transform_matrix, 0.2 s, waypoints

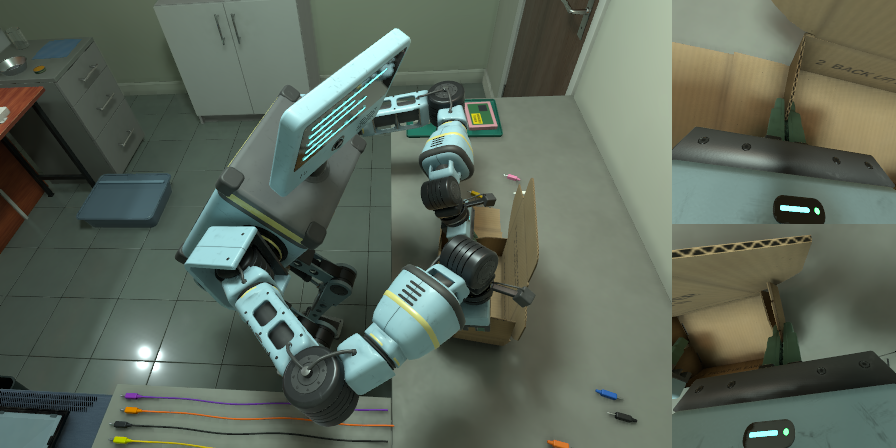R 578 -201 132, 26 3 -97, 10 -100 0, 2. L 550 67 30, 51 5 -86, 9 -100 0, 2. Base. Camera 503 -645 927, -28 59 -76, 94 33 -9
right matrix: 0.962 0.097 0.255 0.578 0.093 -0.995 0.029 -0.201 0.257 -0.004 -0.966 0.132; gripper: 0.002
left matrix: 0.855 0.092 0.510 0.550 0.078 -0.996 0.048 0.067 0.512 -0.002 -0.859 0.030; gripper: 0.002
base: 0.000 0.000 0.000

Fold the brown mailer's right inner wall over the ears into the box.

right matrix: 0.959 0.115 0.260 0.577 0.110 -0.993 0.034 -0.179 0.263 -0.004 -0.965 0.132; gripper: 0.042
left matrix: 0.832 0.097 0.547 0.554 0.077 -0.995 0.059 0.068 0.550 -0.007 -0.835 0.017; gripper: 0.000
